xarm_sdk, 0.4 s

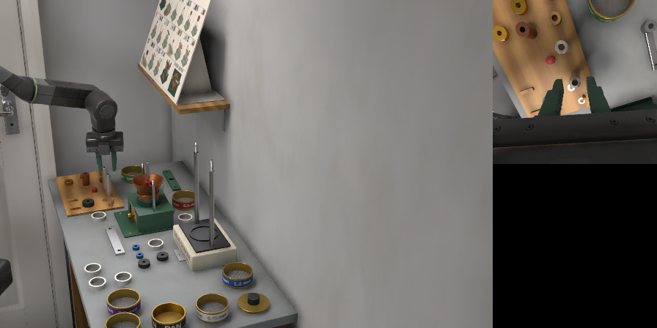R 445 -330 111, 20 7 -98, 33 -95 0, 32. Base. Camera -1303 -1129 989, 89 18 -42, 21 -98 2
arm.set_servo_cartesian([445.4, -330.3, 111.4, -179.8, -12.0, 19.0])
arm.set_gripper_position(245)
base.move(0.0, 0.0, 0.0)

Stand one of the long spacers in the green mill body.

arm.set_servo_cartesian([444.6, -330.2, 82.7, -179.8, -12.0, 19.0])
base.move(0.2, 0.1, 0.0)
